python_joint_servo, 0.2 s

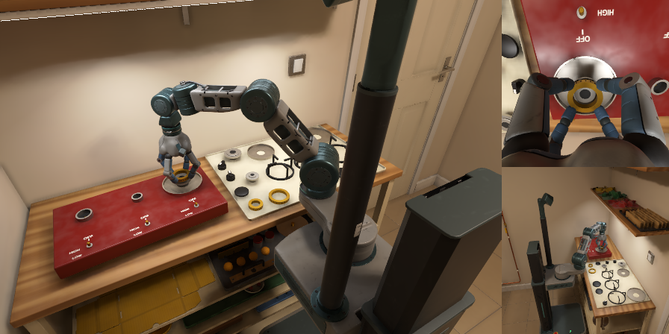R joints 3 -52 35 67 0 78 4, 533 342 112, 0 0 -100, 71 71 0, 57, tips 0 -39 156, 39 0 156, 0 37 157, -38 0 156. Torso joints 553. Base. Camera -333 493 711, 74 -36 -57, -46 -89 -3
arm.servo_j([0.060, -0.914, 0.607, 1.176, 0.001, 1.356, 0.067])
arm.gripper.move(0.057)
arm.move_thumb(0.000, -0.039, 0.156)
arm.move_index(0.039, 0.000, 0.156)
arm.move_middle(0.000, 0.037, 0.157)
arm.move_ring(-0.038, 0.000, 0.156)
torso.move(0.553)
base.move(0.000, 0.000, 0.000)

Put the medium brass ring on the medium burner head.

arm.servo_j([0.065, -0.920, 0.613, 1.188, 0.001, 1.338, 0.068])
arm.gripper.move(0.042)
arm.move_thumb(0.000, -0.017, 0.148)
arm.move_index(0.009, -0.002, 0.144)
arm.move_middle(0.001, 0.004, 0.142)
arm.move_ring(-0.009, -0.002, 0.144)
